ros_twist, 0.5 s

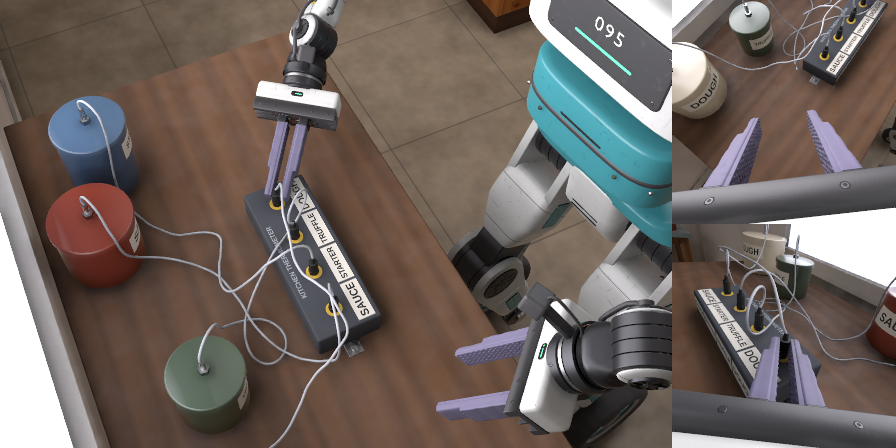R 509 -229 64, 68 65 -35, 69 -72 0, 12. L 523 212 204, 33 -48 -81, -82 -57 0, 60. Camera 849 465 1110, -30 -47 -83, -83 55 -1

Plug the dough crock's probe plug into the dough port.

right_twist: {linear: {x: 0.000, y: 0.000, z: 0.000}, angular: {x: 0.01, y: 0.00, z: 0.00}}
right_gripper: {position: 0.025}
left_twist: {linear: {x: 0.000, y: 0.000, z: 0.000}, angular: {x: 0.00, y: 0.00, z: 0.00}}
left_gripper: {position: 0.060}
